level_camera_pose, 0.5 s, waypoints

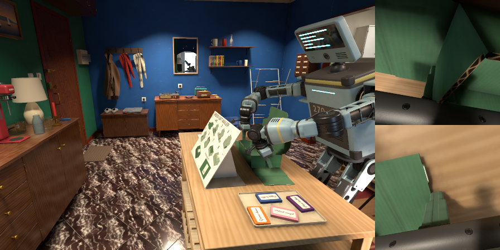R 403 511 1398, 0 100 1, -3 -1 100, 0. L 436 512 994, 43 90 1, -3 0 100, 2. Base. Camera 1351, 0 28 96, 100 1 0
R601628600500600501497499600000 L609628499543590501497500600002 B500500500

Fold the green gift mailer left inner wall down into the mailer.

R601619595501599483497517598000 L610632498547588502497500600000 B501500500
